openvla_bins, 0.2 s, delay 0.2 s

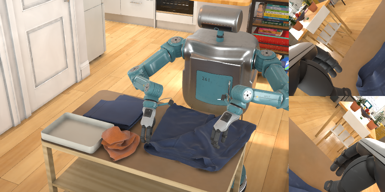R 17 191 1643, -3 92 39, -33 37 -87, 22, tips 15 28 125, 21 65 126, 4 65 125. L 313 193 1538, 0 88 47, 71 -33 62, 36, tips 15 -22 124, 21 -72 125, 4 -72 125. Base. Camera 1829, 0 -88 -47

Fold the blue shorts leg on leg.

131 121 127 128 125 127 57 128 128 128 128 128 128 128 128 128 128 128 128 128 128 128 95 128 128 128 128 128 128 128 128 128 128 128 128
